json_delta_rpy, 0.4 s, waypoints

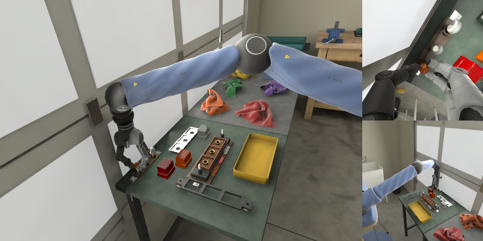R 974 75 852, 0 -1 -100, -81 -59 1, 14, tips 0 -19 176, 15 18 178, -15 17 178. Base. Camera 373 521 1465, 52 -68 -51, -82 -57 -9

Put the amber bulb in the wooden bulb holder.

{"arm": {"position": {"x": -0.3, "y": -0.6, "z": -5.8}, "grip": 0.00, "thumb": {"thumb_x": 0.0, "thumb_y": 7.1, "thumb_z": -2.0}, "index": {"index_x": 0.0, "index_y": -7.0, "index_z": -3.0}, "middle": {"middle_x": 0.0, "middle_y": -4.0, "middle_z": -1.1}}}
